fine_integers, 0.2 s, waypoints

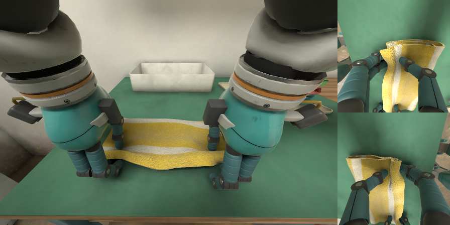R 322 -91 22, 16 0 -99, -99 2 -16, 31, tips 0 -22 146, 12 18 147, -12 36 146. L 330 108 20, 17 0 -98, 98 -3 17, 22, tips 0 20 145, 12 -18 146, -12 -20 146. Base. Head 0 36. Camera 193 0 216, 81 0 -58, 0 -100 0
32207,-9056,2181,-21149,21550,-1725,3129,0,-2158,14608,1151,1802,14705,-1152,3560,14620,33003,10757,2026,21594,21039,1879,2216,0,2033,14544,1151,-1810,14642,-1151,-1975,14624,0,0,0,16,6206

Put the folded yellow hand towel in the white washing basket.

32808,-9255,1781,-20821,21401,-2173,1365,0,-1558,14508,1152,1202,14605,-1152,3484,14727,33403,10758,2026,21402,20852,2240,1370,0,1533,14544,1152,-1310,14642,-1151,-1575,14624,50,-30,0,28,6196
